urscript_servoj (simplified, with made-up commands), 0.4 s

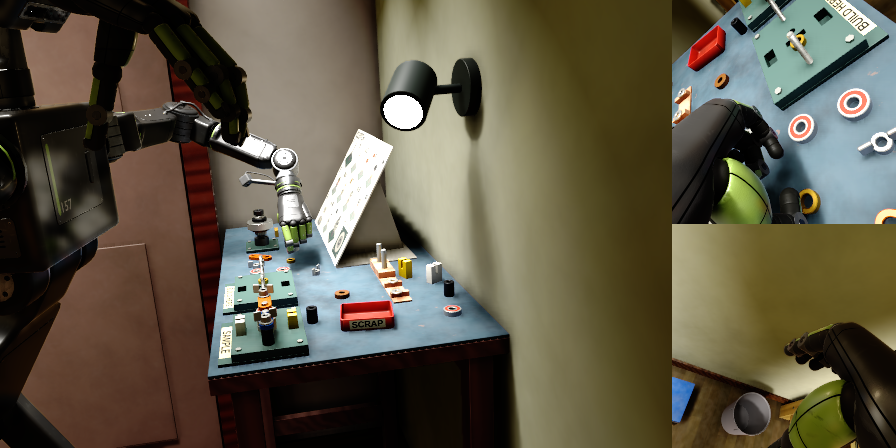R joints 130 74 -88 82 -90 95 -173, 442 -487 417, -1 0 -100, 100 0 -1, 96, tips 15 -12 123, 21 106 124, 4 106 125, -13 107 122, -28 104 102. L joints 94 81 -118 92 131 -57 -86, 384 390 32, -1 -1 -100, -24 97 -1, 17, tips 17 -25 107, 18 -69 108, 6 -44 74, -10 -40 66, -21 -39 59. Torso joints 442. Base. Camera 613 -960 459, -8 96 -26, 99 6 -8
right: servoj([2.2724, 1.2982, -1.5412, 1.4260, -1.5673, 1.6641, -3.0144])
right: rq_move(0)
right: set_thumb([0.015, -0.012, 0.123])
right: set_index([0.021, 0.106, 0.124])
right: set_middle([0.004, 0.106, 0.125])
right: set_ring([-0.013, 0.107, 0.122])
right: set_little([-0.028, 0.104, 0.102])
left: servoj([1.6488, 1.4098, -2.0669, 1.6094, 2.2942, -0.9888, -1.4929])
left: rq_move(211)
left: set_thumb([0.017, -0.025, 0.107])
left: set_index([0.018, -0.069, 0.108])
left: set_middle([0.006, -0.044, 0.074])
left: set_ring([-0.010, -0.040, 0.066])
left: set_little([-0.021, -0.039, 0.059])
set_torso([0.442])
set_base([0.000, 0.000, 0.0000])

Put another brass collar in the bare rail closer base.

right: servoj([2.2735, 1.2996, -1.5407, 1.4276, -1.5672, 1.6656, -3.0143])
left: servoj([1.6038, 1.3686, -2.0581, 1.5012, 2.3460, -1.0516, -1.6427])
left: set_thumb([0.016, -0.025, 0.107])
set_base([0.000, 0.000, -0.0002])
